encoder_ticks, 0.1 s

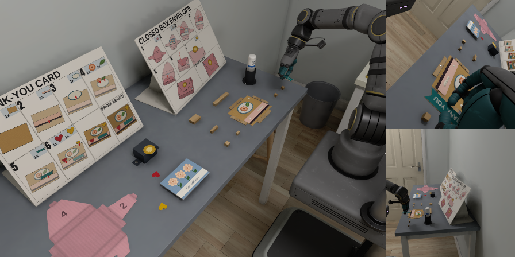R joints 73 33 44 90 11 81 -118, 398 -174 85, 1 -1 -100, 10 100 0, 5, tips 15 26 91, 15 51 92, 5 38 53. Torso joints 463. Base. Camera 46 822 765, 45 -57 -69, -78 -62 0
2874,2429,2551,3075,2169,2967,706,5,15,26,91,15,51,92,5,38,53,463,0,0,2048

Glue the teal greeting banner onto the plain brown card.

2886,2384,2593,3110,2132,3063,596,0,16,34,87,16,43,88,5,38,53,463,0,0,2048
